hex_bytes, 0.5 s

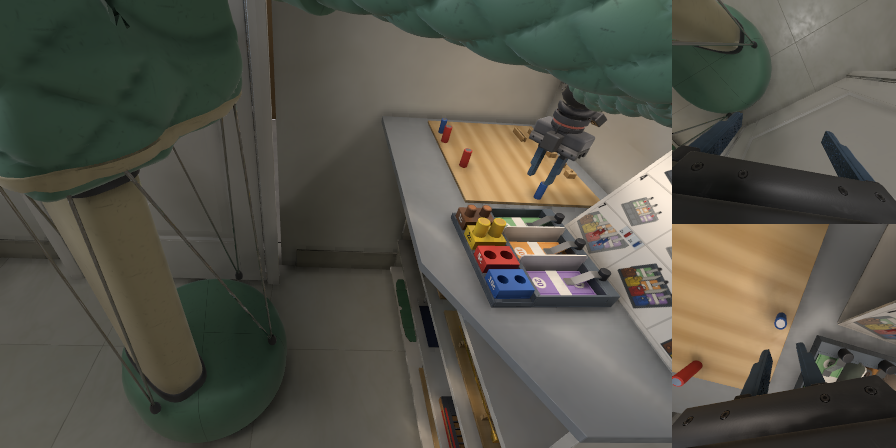R 513 440 722, 0 100 0, 55 0 -84, 34. L -624 650 909, 0 100 0, -77 0 63, 110. Base. Camera 1306, 5 65 75, 100 -7 0

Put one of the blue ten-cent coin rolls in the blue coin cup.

99081380B800800800B017FA7FE7FF800800800000800800800
